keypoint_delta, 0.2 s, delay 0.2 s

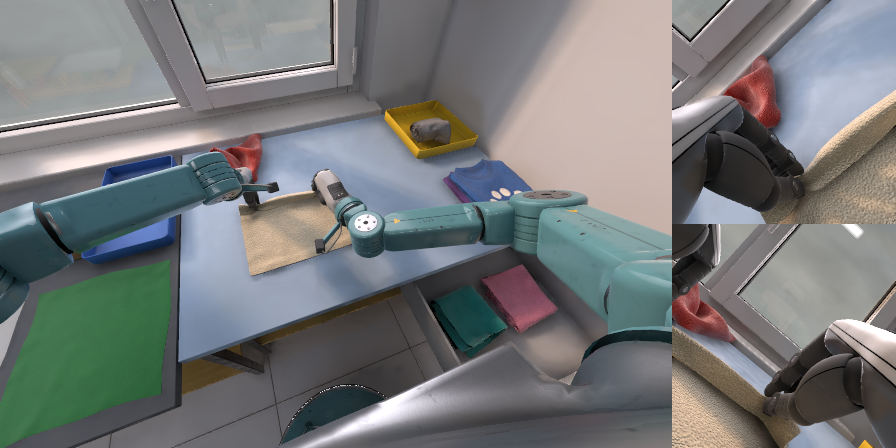R -46 454 431, -32 73 60, -29 -68 67, 0, tips 16 40 125, 21 53 126, 4 52 125. L -207 471 404, 4 100 5, 29 3 -96, 0, tips 13 -35 125, 21 -49 125, 4 -51 125. Base. Head -20 54. Camera 1203, 0 81 58, 100 0 0

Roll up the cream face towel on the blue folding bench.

R500499500500501500500501500t501516494i499489496m500495498 L511493466483496558483487556t504479492i499514494m500506497
